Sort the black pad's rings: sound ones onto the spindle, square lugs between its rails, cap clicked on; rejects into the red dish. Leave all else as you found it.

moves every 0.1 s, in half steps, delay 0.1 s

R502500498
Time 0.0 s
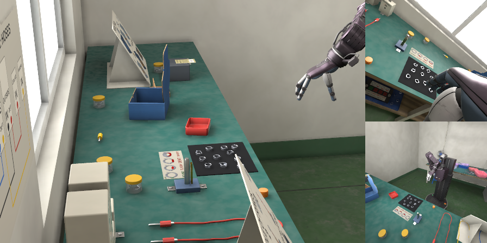C523 R598654661500600500401500517081t513490603i518589604m503590605r489590602l476588586e657600715

E493510
E476533
E456559
E447572
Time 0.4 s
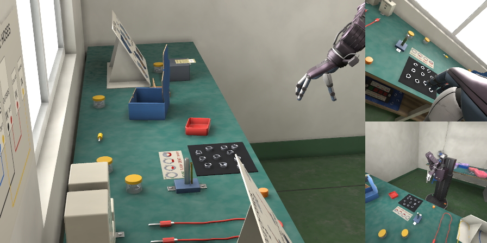C523 R598654661500600500401500517081t513490603i518589604m503590605r489590602l476588586e657601715

E454562
hold
hold
hold
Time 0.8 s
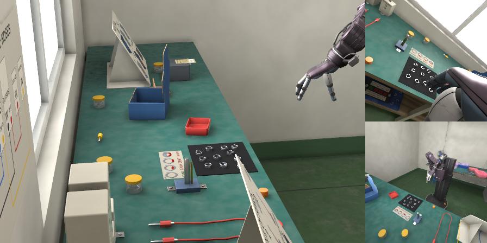C523 R598654661500600500401500517081t513490603i518589604m503590605r489590602l476588586e657600715

hold
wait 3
R500496500
R500484500e500484500
R500468500e500468500
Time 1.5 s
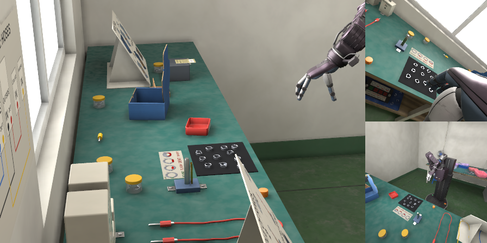C523 R598654661500600500401500517081t513490603i518589604m503590605r489590602l476588586e657600715

R501452497e500454500
R501442497e500452500
R501442497e502452499
R502448499e502454499
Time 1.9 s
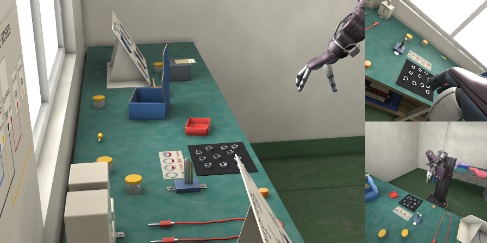C523 R598646661500600500401500517081t513490603i518589604m503590605r489590602l476588586e657593715

R502458499e500456500
R500456500e498456501
R499456498e498454501
R499456498e499452498
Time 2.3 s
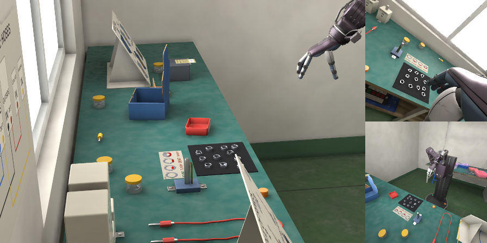C523 R598637661500600500401500517081t513490603i518589604m503590605r489590602l476588586e657584715

R501468497e497454499
R501482497
hold
hold
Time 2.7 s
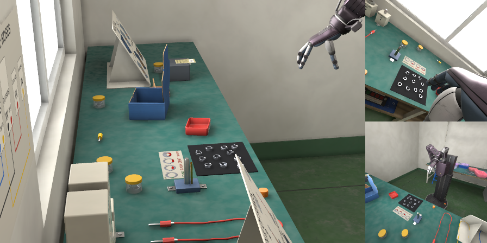C523 R598630661500600500401500517081t513490603i518589604m503590605r489590602l476588586e657576715

hold
R502498499
hold
B502501500
B507506500
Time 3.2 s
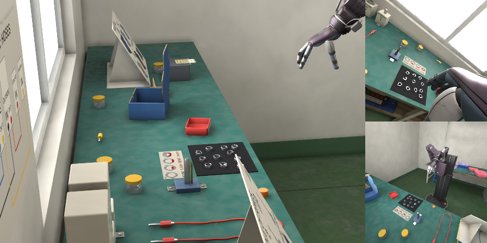C523 R598630661500600500401500517081t513490603i518589604m503590605r489590602l476588586e657576715

B516513501
B525521501
B534527502
B541533502
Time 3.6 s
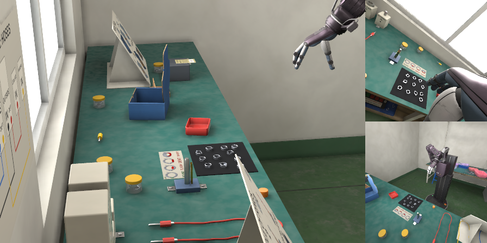C523 R593630658500600500401500517081t513490603i518589604m503590605r489590602l476588586e651576711

B546537503
B550540502
B554543503
B554544503
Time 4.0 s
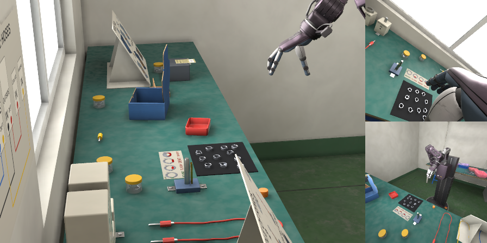C523 R571630645500600500401500516081t513490603i518589604m503590605r489590602l476588586e629576699

B554544503
B551542502
B548539502
B543535502
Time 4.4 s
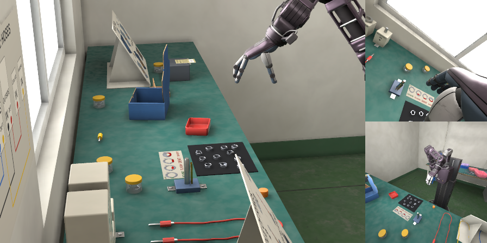C523 R546630630500600500401500515081t513490603i518589604m503590605r489590602l476588586e605576685

B536529502
B529523502
B520516501
B511509500
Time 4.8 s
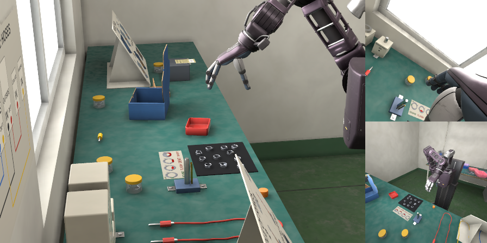C523 R529631619500600500401500515081t513490603i518589604m503590605r489590602l476588586e587576674

hold
hold
hold
hold
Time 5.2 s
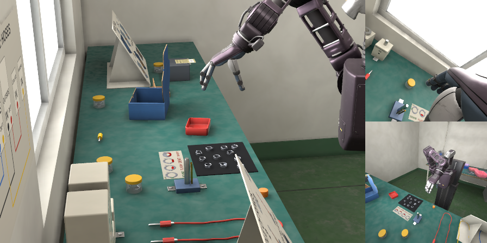C523 R526630617500600500401500515081t513490603i518589604m503590605r489590602l476588586e584576673

hold
hold
hold
hold
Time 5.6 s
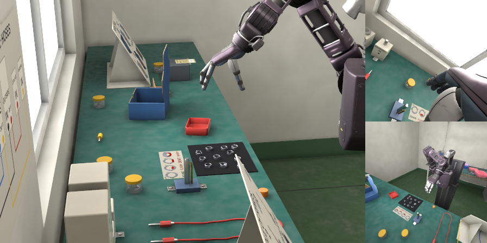C523 R526630618500600500401500515081t513490603i518589604m503590605r489590602l476588586e584576673

hold
Ri501500500r500493501l500499501
Rm501500500r500468497l501483506
Ri502500500m502500500r501447476l505456499
Rr502453458l506447476
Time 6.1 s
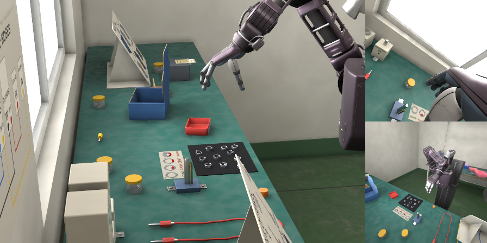C523 R526630618500600500401500515081t513490603i519589604m504590605r489570602l477579590e584576673

Rr502475461l504463460
Rr500496476
Rr500500490l500501485
Rr500500495l501501495
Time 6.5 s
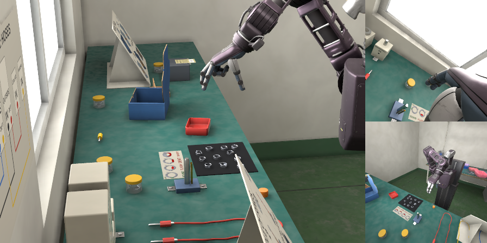C523 R526630618500600500401500515081t513489603i520589604m505590605r491534559l482532553e584576673

R501510515500496500500t500511501i500486501m500488500
R500526547500486500500t500512501
R498544582500474500500t500513501i500487500m500488500l500500499
R499558607500464500500t500512500i500490500m500488500e501530625
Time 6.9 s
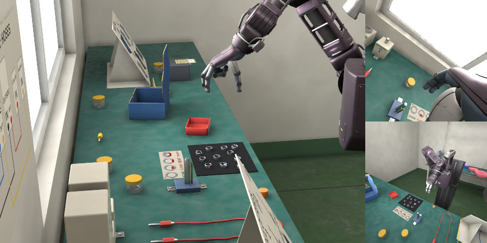C523 R526633623500600500400500509066t513499605i520576606m505579605r492534556l482533551e584577677

R498566618500456500500t500513500i500488500m500488500e506546640
R499568620500452500500t500512500i500488500m500488500e512560643
R499568620500452500500t500503500i500500499m500495500e519576640
R500568621500452500500t501512498i500495499m500494498r500500499l500500499e527586633
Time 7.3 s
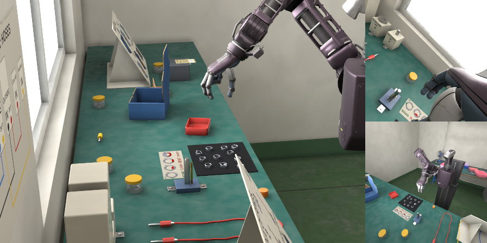C523 R526646645500600500402500480039t513513605i520563605m505566605r492534556l482533550e585585702

R499568620502452499500t500503500i500497500m500495500r500500499l501500500
R499566620502450499500t500503500m500496500r500501500l501500500
R498568618502452499500t500508499i500496500m500496500r500501500
R499566620500452500500t502527492i499488497m500488496r500500498l500500498
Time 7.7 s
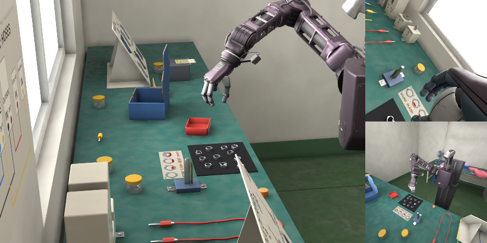C523 R526659669500600500414500450031t513517604i520561605m505561605r492534555l483533550e591603726

R499568620501452502500t500507499i500496499m500496499r500499500l500500499
R499566620501450502500t499492502i500503501m500503501r500500501l500500501e532578542
R499560607503456501500l500500501
R500546581503470501500
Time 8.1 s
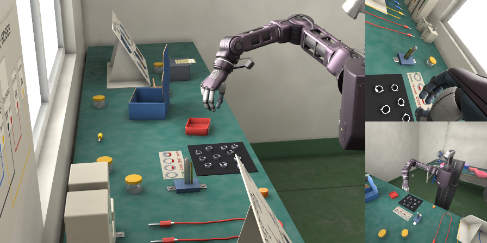C523 R526672692500600499433499426020t513525604i520557605m505557604r492534555l482533550e599621738

R499528549503484501500t500496500
R501512521
hold
hold
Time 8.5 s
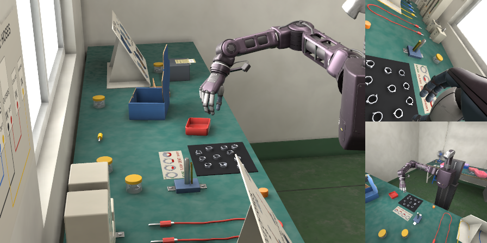C523 R525677701500600499441500419029t512518604i520560606m505560605r492534556l482533550e600627740

hold
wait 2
R501498496
hold
hold
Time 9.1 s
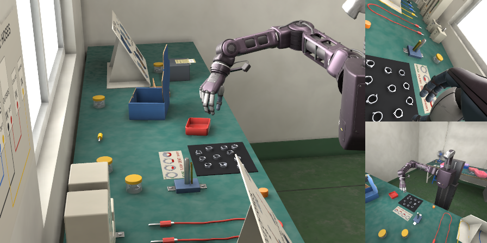C523 R525677701500600500441500419029t512518604i520560606m505560605r492534556l482533550e600627740

R501498497
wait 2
R511530496500504500500
R523564494500508500500
R535598491500512500500e519530512
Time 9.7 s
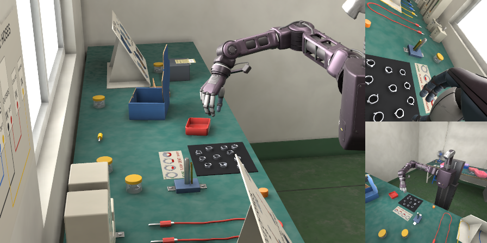C523 R526680701500600500440500420029t512518604i520560606m505560605r492534556l482533550e600627740

R538608493500512500500e519528510
R531594493500510500500e511526507
R523570494500508500500e508526505
R513538495e505516502
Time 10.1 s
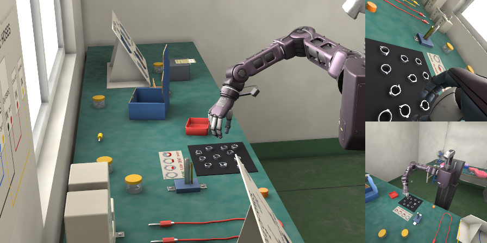C523 R533699700500600500434500425029t512518604i520560606m505560605r492534556l482533550e604633742

Re503508501
R501500497
hold
hold
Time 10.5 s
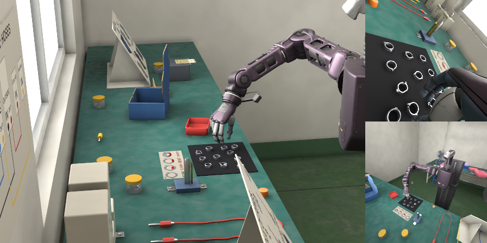C523 R534702699500600500433500426029t512518604i520560606m505560605r492534556l482533550e604635743

R496516495502500499500
R494534489
R494542489
R498536494
R500520500
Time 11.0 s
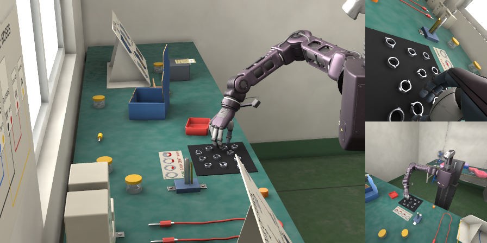C523 R533707698501600500433501425029t512518604i520560606m505560605r492534556l482533550e601636742

R502510499
Ri500501500
hold
Ri500502500
R502508499
R502506499
R502504499t501500501i501502501
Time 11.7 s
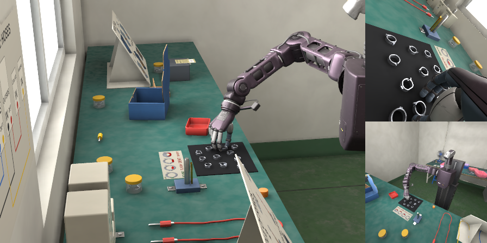C523 R533709698500600500433500426029t512518604i520560605m505560605r492534556l482533550e601637742

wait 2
R502504499
hold
Rt500506500i500495500m500495500
Ri500494500
R501502497m500495500
Rt500508499i499493499m500495500
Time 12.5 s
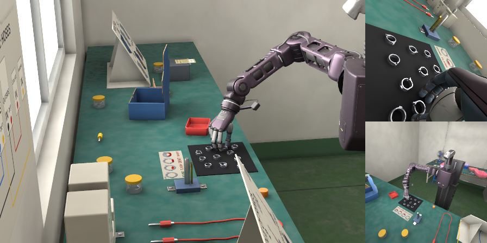C523 R532709698500600500433500426026t513520605i521559606m505557605r492534556l482533550e601637742

R501502497500498500500t500508499i499494500m500495500
Rt500509499i500494500m500495500
Rt500503499i500499500m500495500
Ri500500499m500495500
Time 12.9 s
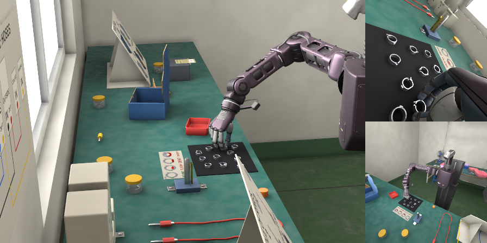C523 R533709698500600501434501425017t513523605i520552606m505552605r492534556l482533550e601637742

Rt500508498i499496499m500499499r500500499
Rt501511498i499494499m500499499r500500497l500500498
hold
Rt501510498m500498499
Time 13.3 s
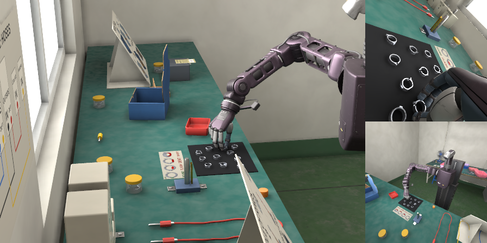C523 R533709698500600500434500425015t512523605i520552606m505551605r492534555l482533550e601637742

R501494497r500500498l501500498
R501478497
R496450489500514500500
R490424474500538500500i499494498r500500498l500500498
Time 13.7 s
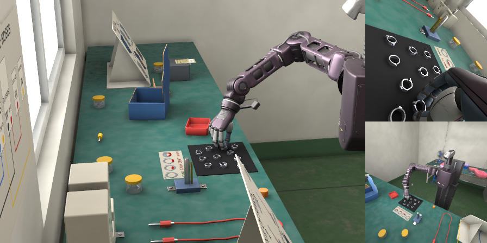C523 R533707698500600500434501425015t512524605i520552606m505551605r492534552l482533547e601636742

R483416453502560499500e494464494
R473422437502570499500e471474485
R464436426500574500500
R458448415498576501500
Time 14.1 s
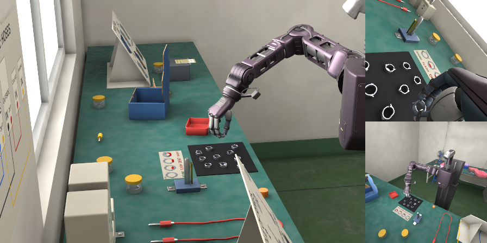C523 R530693691501600501413502450015t512524605i520551606m505551605r492534550l482533545e600630741

R455456406499578503500
R453464400499582503500e384460408
R452470398498582501500e383450383
R452474398500580500500e390436355
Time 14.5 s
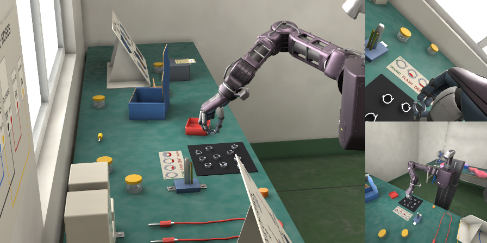C523 R521684674501600501400501499015t512524605i520551606m505551605r492534550l482533545e582624729

R454480398500580500500e408430336
R453484396501580502500e427430318
R453488396501580502500e445450307
R453490396501580502500t503509497m500497498r500501499l500501500e462476307
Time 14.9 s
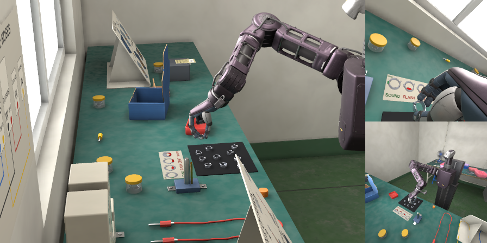C523 R511680655502600500413501550015t512524605i520551606m505551605r492534550l482533545e563611699

R457496401501574502500e478500316
R467502416501552502500e491514352
R476504441500530500500e500516396
R489502470
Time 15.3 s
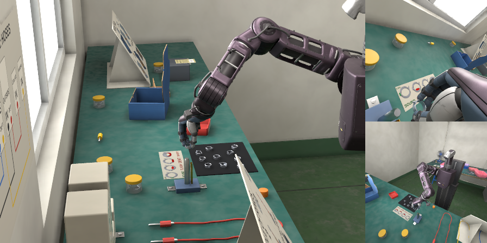C523 R503680637501600500446501584015t513524605i520552606m505550605r492535549l482534545e557610665

hold
R502498499501500502500t500509498
hold
hold
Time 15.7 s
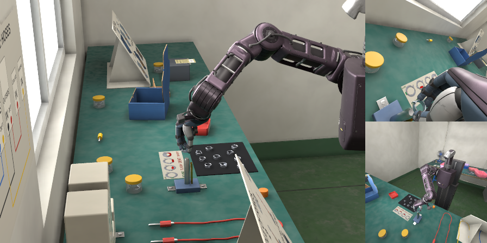C523 R501680633501600500451501587015t513524605i520552606m506550604r492535549l482534545e557611658

hold
hold
hold
R503500501
hold
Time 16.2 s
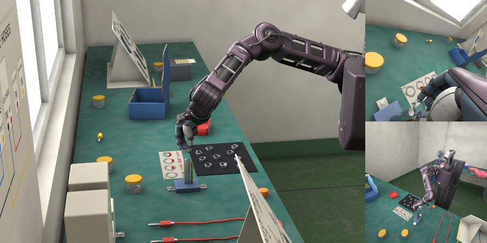C523 R501680633501600500451500587015t512524605i520552606m506551605r492535549l482534545e557611658

hold
hold
R504514499498496501500
R506530498498490501500e492518518
R506534500e488526519
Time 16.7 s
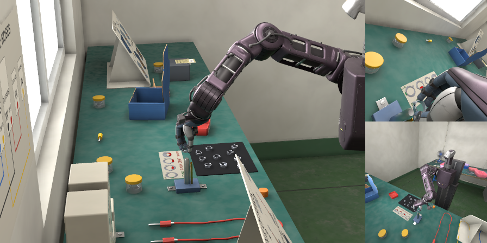C523 R501681633500600500450501587015t512524605i520552606m506551605r492535549l482534545e557611659

R502528499e490526512
R502524499501500502500e491522505
R502524499t502509499i499494498m500498500e492520503
R502524499e492520503
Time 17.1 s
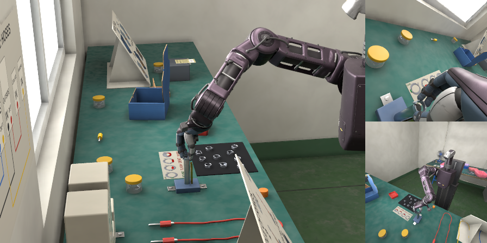C523 R502687633500600499447501585015t512524605i520551606m506551605r492535549l482534545e555616661

R502528499e492524503
R502540499e491534503
R502552499e490542502
R502546499e492536503
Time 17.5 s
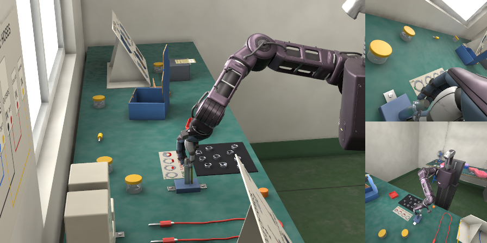C523 R502693633500600499447500585015t513524606i520551606m506551605r492535549l482534545e554621662

R502528499
R502510499
hold
R502500499
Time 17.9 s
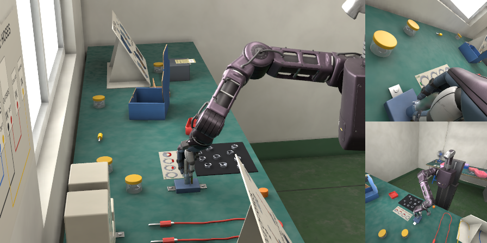C523 R502699633500600499447500585015t513524606i520551606m506551605r492535549l482534545e553626662

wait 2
Rt501505499i499497499m500499499
Rt501500500i500499500m500499500
Rt500498500i500502500m500502500
Rt500496500i500504500m500505500
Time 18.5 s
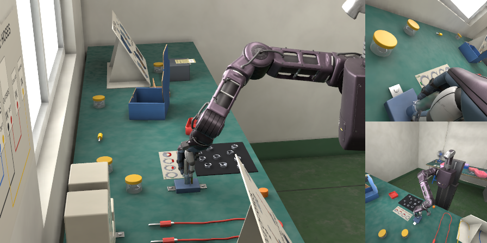C523 R502699633500600499447500585017t513522606i520552606m506551605r492535549l482534545e553626662

Rt500492499i500510499m500511500r500500502l500500501
Rt500495499i500508499m500508500r500499504
Rt500498499
Ri500501500r500499504l500500501
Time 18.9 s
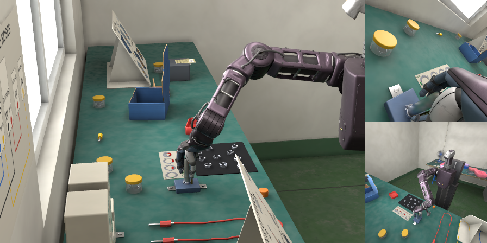C523 R502699633500600499447500585031t513516605i520560605m506560605r492534552l482534546e553626662

Rr500500502l500500501
R502498499t499501500l500500501
R502488499r500500501l500499503
R502470499
R503438501l501499503e511452500
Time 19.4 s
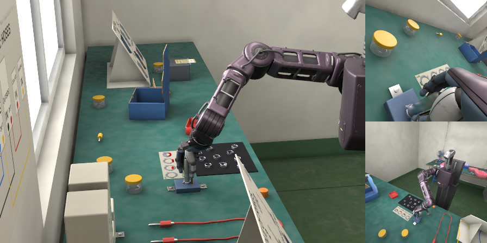C523 R502699633500600499447500585031t513518605i520561605m506560605r492534555l482534548e553625662

R505406502e520424497
R520408527500494500500e524416532
R543442565500484500500
R560486600500474500500e530434611
